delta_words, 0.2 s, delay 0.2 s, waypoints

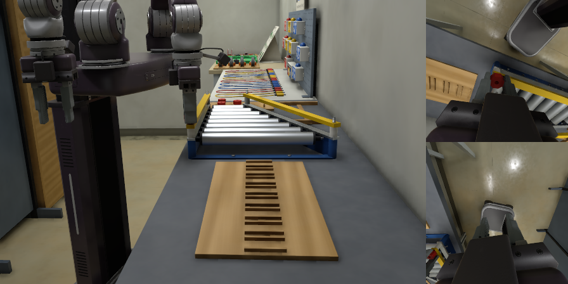R -324 178 826, 0 100 0, -100 0 -8, 40. L -61 220 973, 0 100 0, -11 0 99, 29. Base. Camera 325, -1 28 96, 100 3 0

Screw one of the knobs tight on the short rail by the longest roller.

R up 1 L right 1 away 1 ccw 1 open 9 B499500500
